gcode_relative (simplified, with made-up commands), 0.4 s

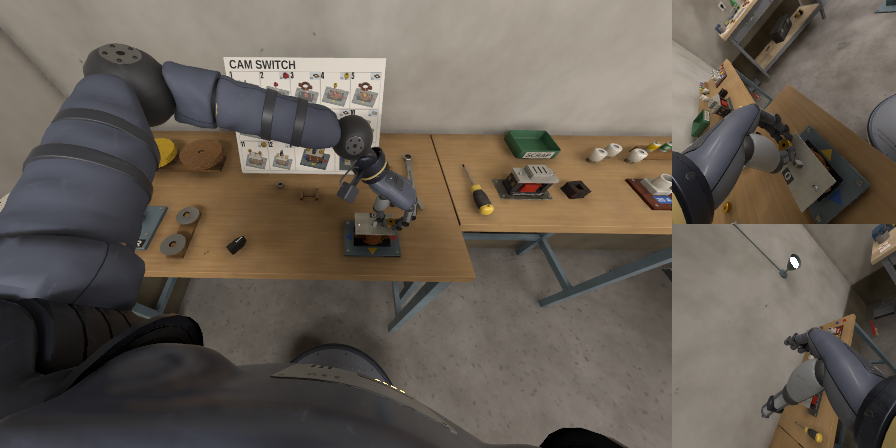R 357 -444 1327, 90 43 -4, 43 -90 0, 96, tips 15 -12 123, 21 106 124, 4 106 125, -13 107 122, -28 104 102. L 448 -29 942, 0 0 -100, 2 100 0, 10, tips 19 -36 123, 24 -59 124, 5 -63 125, -10 -41 62, -21 -40 56. Head 14 56. Camera 119 17 1393, 54 13 -83, 24 -97 0

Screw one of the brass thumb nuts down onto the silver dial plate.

T2 G91 G1 X-0.1 Y0.0 Z0.4 A-0.1 B0.0 C-2.5 S0.0
T2 M100 (thumb) 0.6 -4.7 -3.3
T2 M100 (index) -0.5 1.5 -0.3
T2 M100 (middle) 0.6 4.6 -2.7
T2 M100 (ring) 0.0 -0.6 -2.8
T2 M100 (little) -0.3 0.1 -1.7
